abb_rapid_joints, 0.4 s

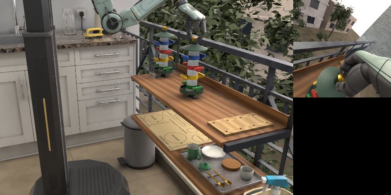R joints 0 14 111 -27 -97 39, 614 -77 310, 1 0 -100, 67 -75 0, 21, tips 19 36 148, 31 76 149, 8 76 149, -14 52 67. Torso joints 831. Base. Camera 78 -1511 570, 19 91 -36, 98 -20 1
MoveAbsJ [-0.2,13.6,110.6,-27.0,-96.5,38.7], vmax, fine, tool0;
g_MoveTo 20.7;
Set_thumb [19.3,36.2,148.2];
Set_index [31.0,75.8,149.4];
Set_middle [7.6,76.1,149.5];
Set_ring [-13.6,51.7,66.9];
Set_torso [830.6];
Set_base [0.0,0.0,0.0];

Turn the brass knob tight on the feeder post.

MoveAbsJ [-4.4,20.7,100.3,-39.6,-110.6,65.8], vmax, fine, tool0;
g_MoveTo 5.8;
Set_thumb [21.2,52.2,143.7];
Set_index [29.0,68.2,147.4];
Set_middle [7.6,68.6,146.9];
Set_ring [-13.6,51.8,66.8];
